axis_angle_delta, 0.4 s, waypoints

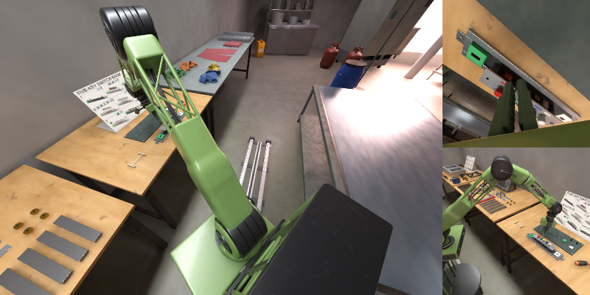R 861 -96 57, -34 -16 -93, 94 -14 -31, 8. Base. Camera -2 141 676, 50 -46 -74, -68 -74 0

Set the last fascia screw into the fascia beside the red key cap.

position: -5.0 1.6 0.2; rotation: -0.76 -0.64 0.06 22.9; gripper: 0.0
base: 0.0 0.0 0.0
